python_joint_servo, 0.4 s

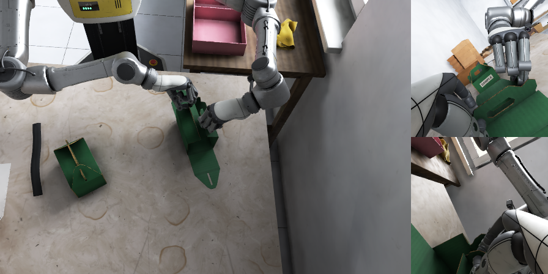R joints 74 23 -67 104 44 -40 7, 611 233 102, 47 36 -81, -9 93 36, 0, tips 19 45 122, 20 57 124, 7 49 68, -11 46 60. L joints 71 65 -55 73 141 -71 -67, 698 271 108, 4 -38 -92, -9 92 -39, 0, tips 19 -44 121, 20 -57 123, 7 -48 68, -11 -47 60. Torso joints 447. Base. Camera 1163 76 944, -45 19 -87, 23 97 9
right.servo_j([1.299, 0.401, -1.164, 1.817, 0.760, -0.690, 0.126])
right.gripper.move(0.000)
right.move_thumb(0.019, 0.045, 0.122)
right.move_index(0.020, 0.057, 0.124)
right.move_middle(0.007, 0.049, 0.068)
right.move_ring(-0.011, 0.046, 0.060)
left.servo_j([1.232, 1.137, -0.952, 1.283, 2.460, -1.246, -1.167])
left.gripper.move(0.000)
left.move_thumb(0.019, -0.044, 0.121)
left.move_index(0.020, -0.057, 0.123)
left.move_middle(0.007, -0.048, 0.068)
left.move_ring(-0.011, -0.047, 0.060)
torso.move(0.447)
base.move(0.000, 0.000, 0.000)

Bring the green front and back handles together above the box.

right.servo_j([1.334, 0.402, -1.179, 1.812, 0.789, -0.729, 0.127])
right.move_thumb(0.023, 0.059, 0.116)
right.move_index(0.021, 0.045, 0.117)
right.move_middle(0.007, 0.048, 0.068)
left.servo_j([1.194, 1.146, -0.865, 1.145, 2.534, -1.383, -1.248])
left.move_thumb(0.019, -0.054, 0.117)
left.move_index(0.022, -0.047, 0.118)
